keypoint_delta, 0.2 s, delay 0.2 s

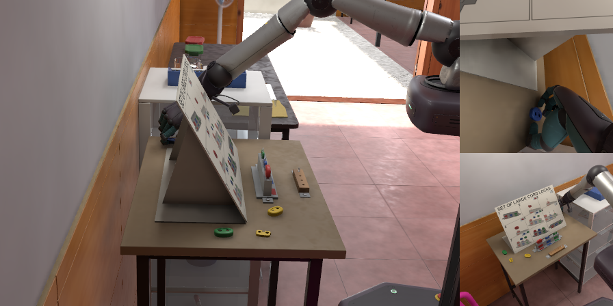R -141 593 1569, -38 89 25, -56 0 -83, 21, tips 16 22 106, 17 72 108, 6 43 74, -10 40 66, -22 39 59. Base. Camera 1373, 2 37 93, 100 -4 0

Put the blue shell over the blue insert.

R500503500497499494504499506t501505500i501495500m500500500l500500500 B500500500
